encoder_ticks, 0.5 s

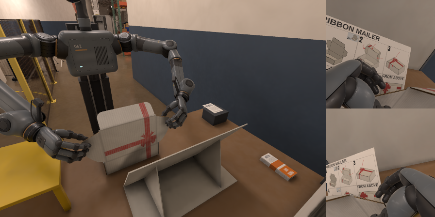R joints 74 72 -103 97 62 15 95, 660 -152 195, 3 87 -49, 100 -3 0, 33, tips 17 22 124, 26 71 125, 6 71 124, -15 71 121. L joints 62 68 -90 81 19 25 132, 674 172 195, -3 -87 -49, -100 3 1, 33, tips 17 -22 124, 26 -71 125, 6 -71 125, -15 -71 121. Torso joints 671. Base. Camera 1132 -127 563, -74 46 -50, 52 86 2
2885,2865,875,3156,2758,2219,3134,33,17,22,124,26,71,125,6,71,124,-15,71,121,2750,2825,1019,2974,2260,2329,3555,33,17,-22,124,26,-71,125,6,-71,125,-15,-71,121,671,0,0,2048

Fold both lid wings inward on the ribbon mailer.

2868,2857,899,3157,2773,2204,3110,15,17,31,124,25,61,125,6,62,124,-14,62,121,2742,2818,1028,2978,2262,2318,3544,18,17,-29,124,25,-64,125,6,-61,125,-14,-61,121,671,0,0,2048
